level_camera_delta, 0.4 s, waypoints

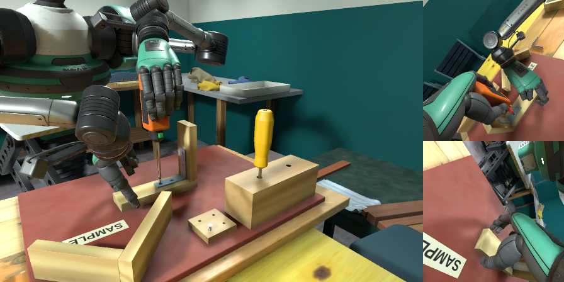R -166 278 480, 30 93 22, -59 0 81, 62, tips 15 8 125, 24 85 126, 6 85 125, -10 40 66, -21 39 59. L -112 122 527, 4 100 -2, -24 3 97, 32, tips 29 -27 123, 18 -77 125, 3 -71 125, -12 -68 122, -28 -71 109. Base. Camera 312, 0 33 94, 100 0 0

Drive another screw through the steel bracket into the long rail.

R500500500t500500500i500500500m500500500r500500500l500500500 L497500507496500499485t496461481i501524494m501516494l500500500 B500500500
